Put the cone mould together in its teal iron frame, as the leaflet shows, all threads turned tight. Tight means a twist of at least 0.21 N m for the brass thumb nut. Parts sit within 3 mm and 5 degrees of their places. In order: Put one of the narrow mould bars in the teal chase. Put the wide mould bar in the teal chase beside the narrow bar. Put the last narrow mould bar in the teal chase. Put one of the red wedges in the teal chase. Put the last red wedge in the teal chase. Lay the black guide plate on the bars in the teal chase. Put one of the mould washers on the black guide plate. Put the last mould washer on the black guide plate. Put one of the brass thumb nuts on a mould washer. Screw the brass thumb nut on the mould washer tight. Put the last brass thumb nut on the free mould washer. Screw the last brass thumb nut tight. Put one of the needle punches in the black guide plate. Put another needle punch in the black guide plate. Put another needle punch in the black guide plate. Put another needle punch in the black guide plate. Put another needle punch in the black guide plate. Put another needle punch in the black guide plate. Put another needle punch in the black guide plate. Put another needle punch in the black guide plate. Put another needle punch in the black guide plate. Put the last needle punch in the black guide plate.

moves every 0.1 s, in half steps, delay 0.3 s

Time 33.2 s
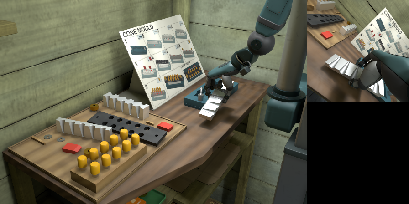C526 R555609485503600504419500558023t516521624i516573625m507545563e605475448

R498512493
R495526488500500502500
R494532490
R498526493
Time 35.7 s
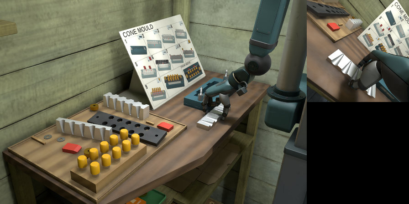C526 R554624483502600503418500558028t516517624i515576625m507545563e593485457

Rm500501504
R500498500t500504500i500497500
R500486500t500512499i500489499m500500499
R500472500t501520497i501481498m500500497
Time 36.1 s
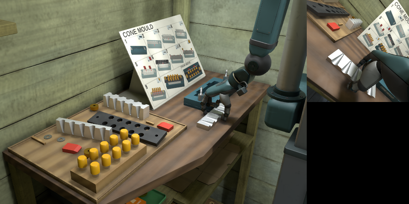C526 R554624483502600503418500558037t515511624i515583625m507543572e593485457

R500464500t500498500i500501500m500500501
R502468500
R500482502
R500494500
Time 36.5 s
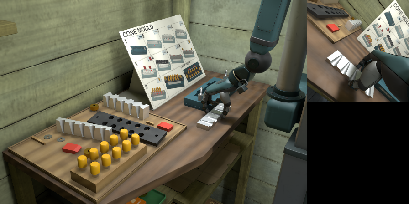C526 R554621483502600503418500558022t516522624i515574625m507544572e595483455

hold
hold
Rt500514500i505491501m499494499
Ri505492501
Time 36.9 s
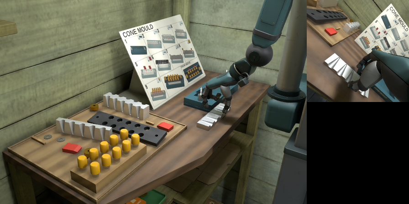C526 R554617483502600503418500558033t515514624i515580625m507544574e598480452

Ri504487498m499494499
Ri503487498m500496501
Ri502487497m500497502
Ri501487496m500498502
